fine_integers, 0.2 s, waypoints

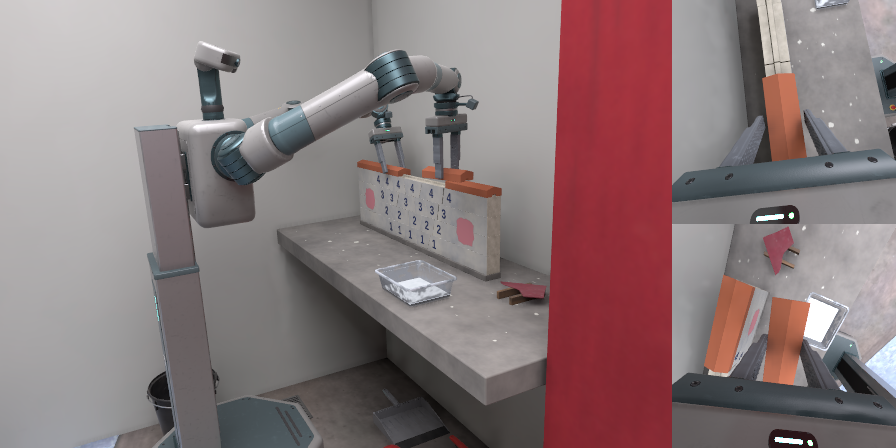R 656 -309 338, 0 0 -100, -98 -22 0, 56. L 777 209 279, -1 -41 -91, -100 1 0, 70. Base. Camera -245 -1559 592, 38 89 -25, 91 -41 -6
65562,-30852,33796,24533,-19592,12,5581,77664,20907,27863,19793,-19947,4216,6978,0,0,0

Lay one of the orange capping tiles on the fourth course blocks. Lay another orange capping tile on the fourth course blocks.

65541,-30836,33926,24536,-19592,9,4562,77614,20959,29021,19798,-19955,4245,6978,0,-6,-4
